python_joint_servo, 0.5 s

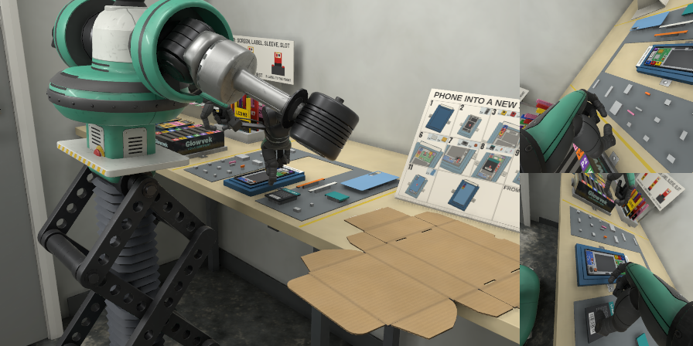R joints 43 63 -71 133 46 -49 16, 334 -87 50, 1 -1 -100, 57 82 0, 39, tips 15 10 114, 15 84 115, 6 44 74, -10 40 66, -22 40 59. L joints 71 85 -89 128 54 -41 33, 412 248 98, 1 1 -100, -91 41 -1, 6, tips 18 -32 106, 18 -62 108, 6 -43 74, -10 -40 66, -21 -39 60. Torso joints 306. Base. Camera -534 -1125 522, 59 74 -32, 78 -63 -1
right.servo_j([0.752, 1.105, -1.237, 2.313, 0.796, -0.855, 0.283])
right.gripper.move(0.039)
right.move_thumb(0.015, 0.010, 0.114)
right.move_index(0.015, 0.084, 0.115)
right.move_middle(0.006, 0.044, 0.074)
right.move_ring(-0.010, 0.040, 0.066)
right.move_little(-0.022, 0.040, 0.059)
left.servo_j([1.247, 1.476, -1.556, 2.243, 0.946, -0.724, 0.569])
left.gripper.move(0.006)
left.move_thumb(0.018, -0.032, 0.106)
left.move_index(0.018, -0.062, 0.108)
left.move_middle(0.006, -0.043, 0.074)
left.move_ring(-0.010, -0.040, 0.066)
left.move_little(-0.021, -0.039, 0.060)
torso.move(0.306)
base.move(0.000, 0.000, 0.000)

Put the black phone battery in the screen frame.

right.servo_j([0.849, 1.156, -1.279, 2.179, 1.308, -0.778, -0.422])
right.gripper.move(0.038)
right.move_ring(-0.010, 0.041, 0.065)
left.move_thumb(0.018, -0.032, 0.107)
left.move_middle(0.006, -0.044, 0.074)
